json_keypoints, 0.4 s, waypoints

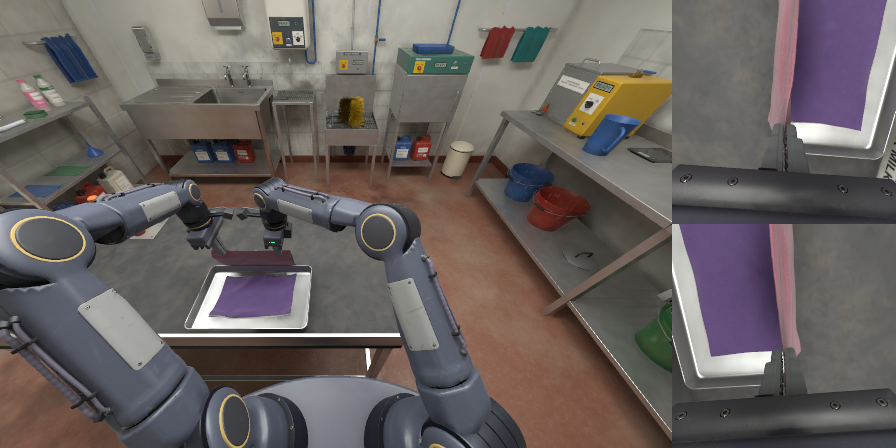R 502 184 148, 0 10 -100, 100 2 0, 3. L 501 364 149, 1 -10 -99, -100 -1 -1, 2. Base. Head 0 45. Camera 56 2 710, 71 0 -71, 0 -100 0
{"right": {"points": [501.5, 172.0, 267.2, 490.3, 183.7, 147.8, 512.8, 184.1, 147.8]}, "left": {"points": [499.9, 376.4, 268.5, 489.6, 364.2, 149.0, 511.8, 364.3, 149.1]}, "base": [0.0, 0.0, 0.000], "head": [0.001, 0.780]}

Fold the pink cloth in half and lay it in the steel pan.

{"right": {"points": [441.3, 170.0, 209.3, 428.5, 181.9, 89.9, 453.7, 182.4, 90.0]}, "left": {"points": [440.5, 375.8, 210.1, 431.2, 363.6, 90.7, 451.2, 363.8, 90.8]}, "base": [0.0, 0.2, 0.000], "head": [-0.002, 0.780]}
